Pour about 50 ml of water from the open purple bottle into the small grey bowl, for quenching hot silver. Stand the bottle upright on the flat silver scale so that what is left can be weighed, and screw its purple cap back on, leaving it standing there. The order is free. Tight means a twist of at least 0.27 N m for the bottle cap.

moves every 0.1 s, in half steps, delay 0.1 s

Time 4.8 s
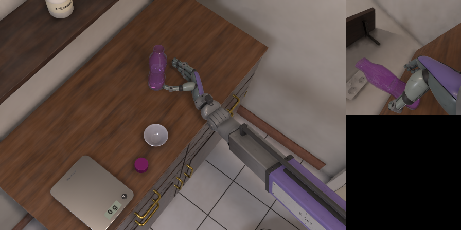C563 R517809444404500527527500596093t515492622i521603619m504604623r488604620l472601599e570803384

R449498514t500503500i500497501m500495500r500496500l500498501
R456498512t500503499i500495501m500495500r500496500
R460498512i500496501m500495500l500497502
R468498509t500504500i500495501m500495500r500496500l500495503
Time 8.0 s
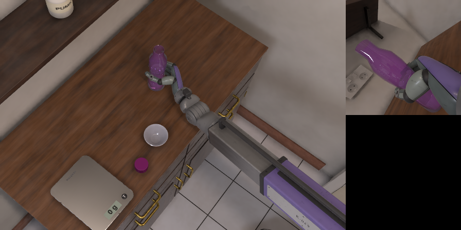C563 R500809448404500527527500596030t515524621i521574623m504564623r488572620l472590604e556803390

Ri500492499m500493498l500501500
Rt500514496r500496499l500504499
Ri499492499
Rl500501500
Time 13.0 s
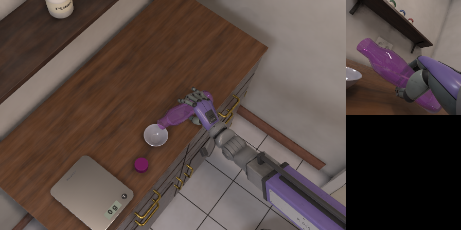C563 R530818417439559553475422557025t516526621i521571623m504561622r488569619l472599600e583800359

R502500499t501517495m500496499r500499500
R502498499
hold
hold
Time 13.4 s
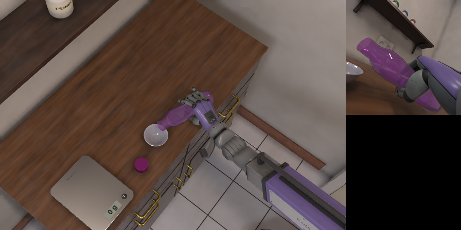C563 R530819417441559554472422556024t516527620i521571623m504562623r488570619l472600599e583800359

hold
hold
hold
hold
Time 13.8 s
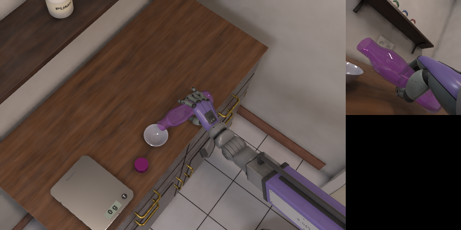C563 R530819417440559554473422556024t516527620i521571623m504562623r488570619l472600599e583800359

hold
hold
R502498499502500496500
R503500501505502492500
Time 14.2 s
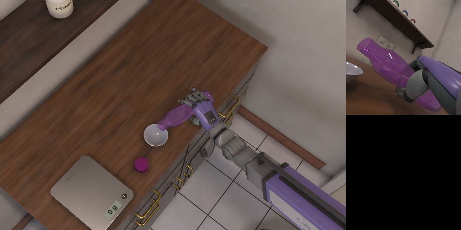C563 R530819417441559554472422556024t516527620i521571623m504562623r488570619l472600599e583800359

R503500501508502490500
R503498501508500490500
R502496499506500494500
R502494499504500495500
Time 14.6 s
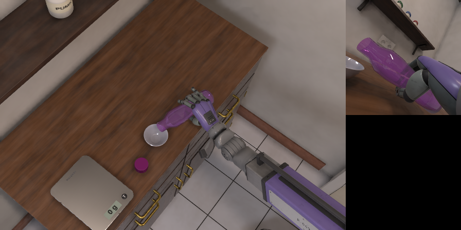C563 R530820417444560557468421552024t516527620i521571623m504562623r488570619l472600599e583800359

R502494499
R502494499502500496500
R502494499
R502494499502500496500
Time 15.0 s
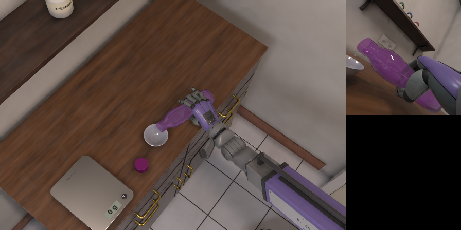C563 R530819417446560558467421551024t516527620i521571623m504562623r488570619l472600599e583800359

R502494499
hold
R502494499502500499500
hold
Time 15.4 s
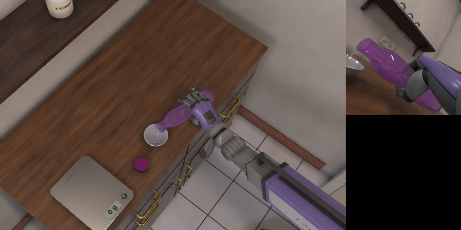C563 R530819417446560559466421550024t516527620i521571623m504562623r488570619l472600599e583799358

R502496499502500499500
R502496499501500497500
hold
hold
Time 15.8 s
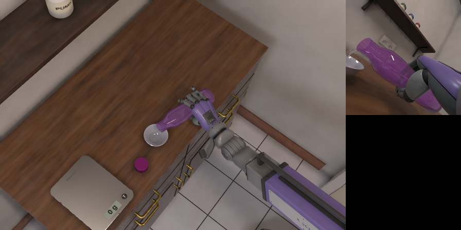C563 R530818417447560560465420549024t516527620i521571623m504562623r488570619l472600599e583799358

hold
hold
hold
hold
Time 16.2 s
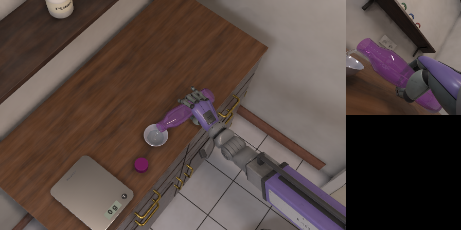C563 R530818417447560560465421549024t516527620i521571623m504562623r488570619l472600599e583799358

hold
hold
hold
hold
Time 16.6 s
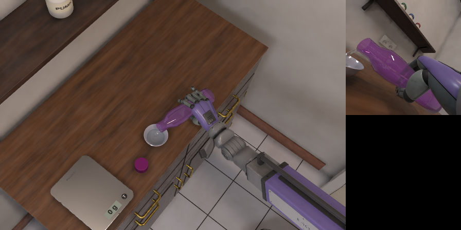C563 R530818417447560560465421549024t516527620i521571623m504562623r488570619l472600599e583799358

hold
hold
hold
hold
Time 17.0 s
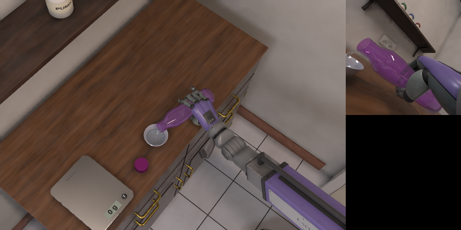C563 R530818417447560560465421549024t516527620i521571623m504562623r488570619l472600599e583799358

hold
hold
R502502499498500504500
R502506499494500509500
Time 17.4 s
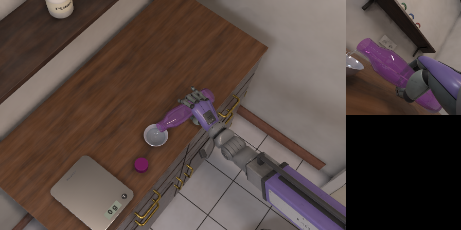C563 R530818417447560560465420549024t516527620i521571623m504562623r488570619l472600599e583799358

R503506501490500511500
R502502499489500512500
R502494499487500513500
R499490498489500512500
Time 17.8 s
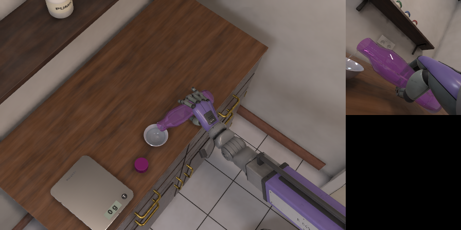C563 R530819417443560556471421554024t516527620i521571623m504562623r488570619l472600599e583800359

R500490500494500509500
hold
hold
hold
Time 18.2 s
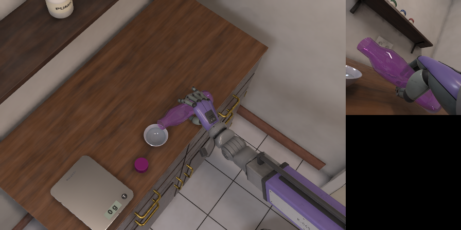C563 R529818417439559554475422557024t516527620i521571623m504562623r488570619l472600599e583800359

hold
hold
hold
hold
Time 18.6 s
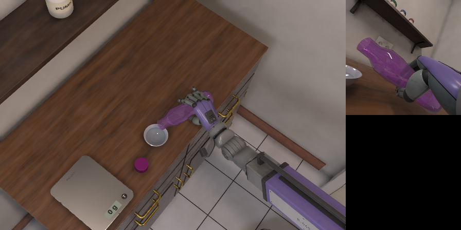C563 R529818417439559554475422557024t516527620i521571623m504562623r488570619l472600599e583800359

hold
hold
hold
hold
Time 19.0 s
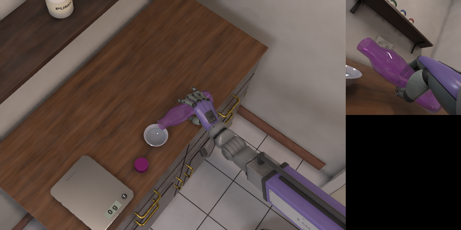C563 R530818417439559554475422557024t516527620i521571623m504562623r488570619l472600599e583800359

hold
hold
hold
hold
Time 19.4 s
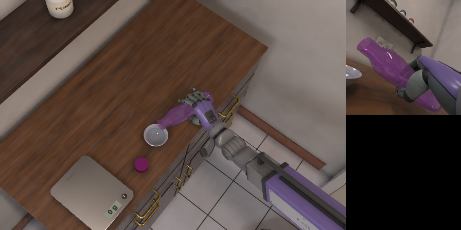C563 R529818417439559554475422557024t516527620i521571623m504562623r488570619l472600599e583800359

hold
hold
hold
hold
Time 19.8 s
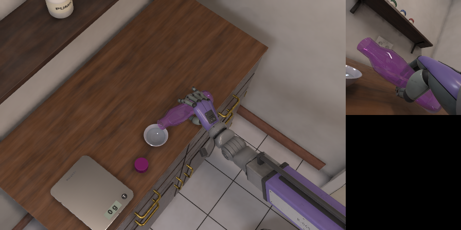C563 R529818417439559554475422557024t516527620i521571623m504562623r488570619l472600599e583800359

R502500499502500496500
R502504499505500492500
R502504499506500491500
R503502501506500491500
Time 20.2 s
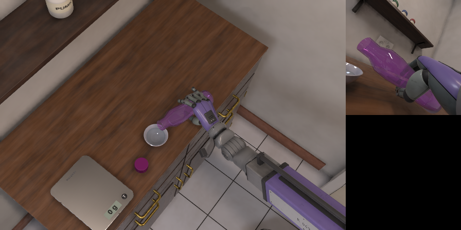C563 R530819417441559555473422556024t516527620i521571623m504562623r488570619l472600599e583800359

R503500501508500490500
R503498501508500490500
R502494499506500491500
R502492499507500493500
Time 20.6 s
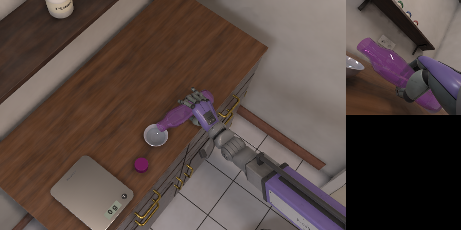C563 R530820418445560558468421552024t516527620i521571623m504562623r488570619l472600599e583800359

R502492499506500494500
R502492499504500495500
hold
hold
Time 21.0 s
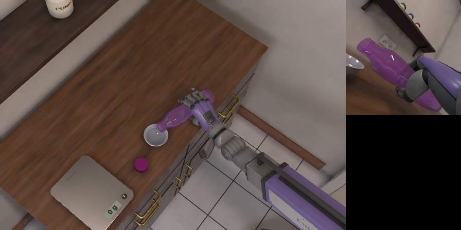C563 R530819418447560560465420549024t516527620i521571623m504562623r488570619l472600599e583799359

hold
hold
hold
R502496499
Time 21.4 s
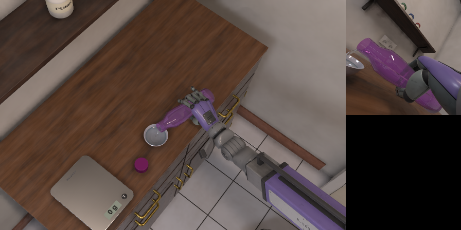C563 R530818417447560560465420549024t516527620i521571623m504562623r488570619l472600599e583799358

hold
hold
hold
R502498499
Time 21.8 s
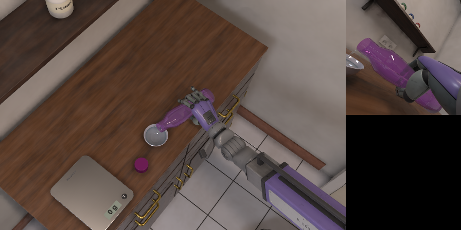C563 R530818417447560560465420549024t516527620i521571623m504562623r488570619l472600599e583799358

R502502499498500504500
R502506499494500506500
R503506501493500507500
R503502501493500507500
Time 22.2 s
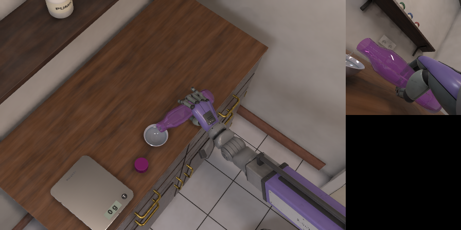C563 R530819417445560558467421551024t516527620i521571623m504562623r488570619l472600599e583800358

R502498499494500509500
R501494497492500510500
hold
hold
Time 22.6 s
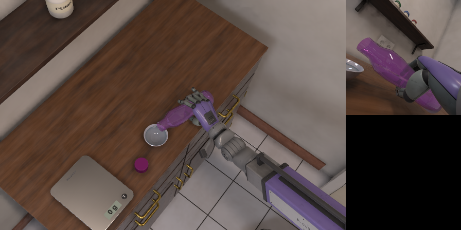C563 R530819417442559556472421555024t516527620i521571623m504562623r488570619l472600599e583800359

hold
hold
hold
hold
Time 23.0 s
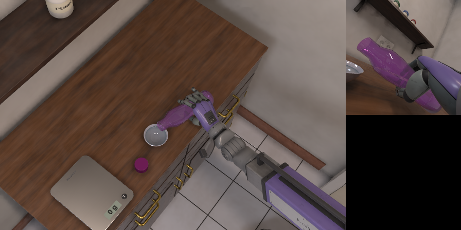C563 R530819417442559555472421555024t516527620i521571623m504562623r488570619l472600599e583800359

hold
hold
hold
hold
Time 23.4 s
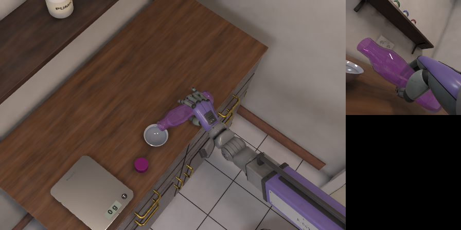C563 R530819417442559555472421555024t516527620i521571623m504562623r488570619l472600599e583800359

hold
hold
hold
hold
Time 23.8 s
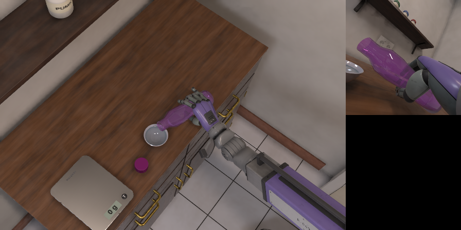C563 R530819417442559555472421555024t516527620i521571623m504562623r488570619l472600599e583800359

hold
hold
R500490500493500507500
R499480498487500516500
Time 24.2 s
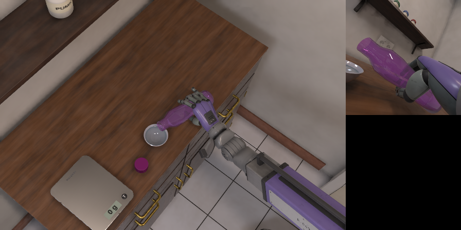C563 R530819417442559555472421555024t516527620i521571623m504562623r488570619l472600599e583800359

R498472497481500522500
R499466496479500526500
R498462497475500531500
R499458498473500532500
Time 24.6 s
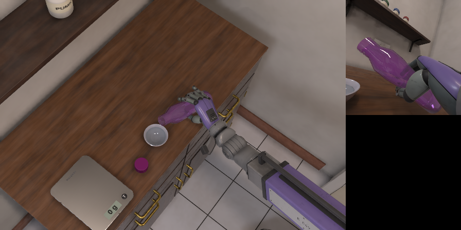C563 R529814416433557548484426565024t516527620i521571623m504562623r488570619l472600599e583797359

R497460495473500532500
R495460492473500532500
R486462485474498534500
R480462480473498532500
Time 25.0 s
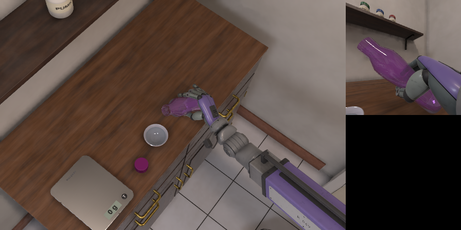C563 R527807415421549538499437578024t516527620i521571623m504562623r488570619l472600599e583793358

R470466472473496532500
R463468465473494532500
R452472455473490532500
R447474451472490530500
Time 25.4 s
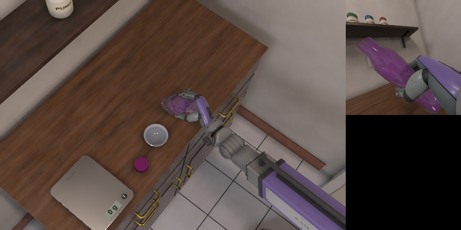C563 R520800409411536528508453588024t516527620i521571623m504562623r488570619l472600599e580789355

R440478444473488527500
R433480438473488527500
R426484431471486529500
R421488427470486527500
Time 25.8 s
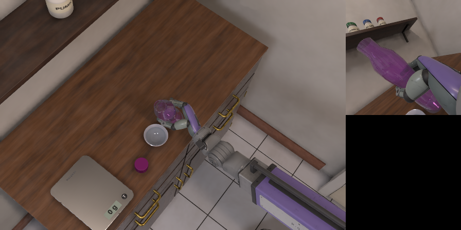C563 R508796398404522515509471595024t515527620i521571623m504562623r488570619l472600599e573787349

R416492423471484526500
R413494421472484523500
R411496419477482520500
R411496419481482515500
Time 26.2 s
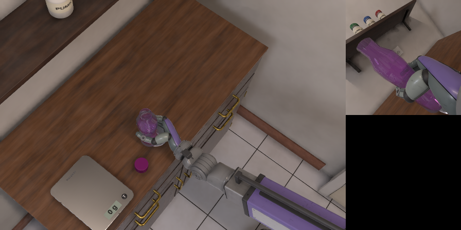C563 R492795383400508503502491600024t515527620i521571623m504562623r488570619l472600599e562788341

R410498418488480508500
R410498418495480503500
R411496419500480500500
R414496420500480500500
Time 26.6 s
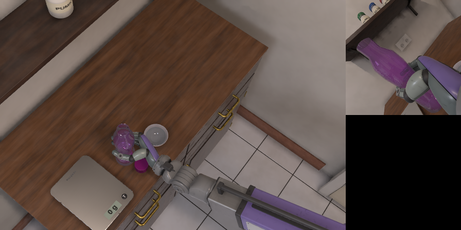C563 R474794367400502491491498600024t515527620i521571623m504562623r488570619l472600599e549789334

R419498424502482499500
R426500431502484499500t503516496i499492499l500499500
R435504440502486499500
R442510447500486500500l500501500
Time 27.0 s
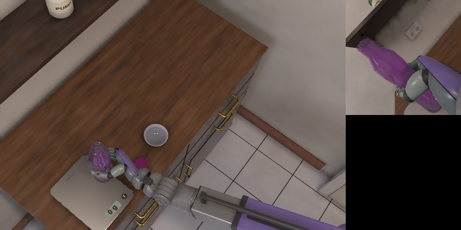C563 R459795353402502480480498598024t515527620i521571623m504562623r488570619l472599600e537789327

R452518455500488500500
R464522466502490499500
R479526478
R490526488
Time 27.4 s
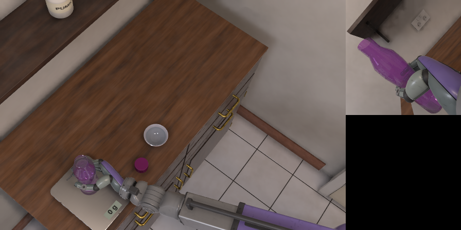C563 R449799344404502473473498596024t516527620i520572623m504562623r488570619l472600599e528793323

R497518495
hold
R503498501499498498500
hold
